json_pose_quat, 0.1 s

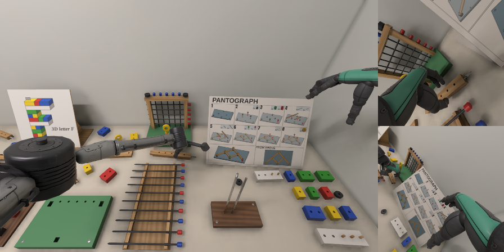R 502 -398 1108, 13 7 -99, 89 44 14, 96, tips 15 -12 123, 21 106 124, 4 106 125, -13 107 122, -28 104 102. L 609 57 795, 3 26 -97, -99 13 0, 35, tips 15 -22 124, 24 -72 125, 6 -71 125, -10 -40 66, -21 -39 60. Base. Head 0 35. Camera 122 0 1355, 77 0 -64, 0 -100 0
{"right": {"position": [0.502, -0.398, 1.108], "rotation": [0.036, 0.527, 0.847, 0.061], "gripper": 0.096, "thumb": [0.015, -0.012, 0.123], "index": [0.021, 0.106, 0.124], "middle": [0.004, 0.106, 0.125], "ring": [-0.013, 0.107, 0.122], "little": [-0.028, 0.104, 0.102]}, "left": {"position": [0.609, 0.057, 0.795], "rotation": [0.098, -0.653, 0.746, 0.087], "gripper": 0.035, "thumb": [0.015, -0.022, 0.124], "index": [0.024, -0.072, 0.125], "middle": [0.006, -0.071, 0.125], "ring": [-0.010, -0.040, 0.066], "little": [-0.021, -0.039, 0.060]}, "base": [0.000, 0.000, 0.000], "head": [0.000, 0.618]}

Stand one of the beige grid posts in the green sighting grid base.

{"left": {"position": [0.608, 0.056, 0.783], "rotation": [0.099, -0.652, 0.747, 0.088], "thumb": [0.014, -0.022, 0.124]}}
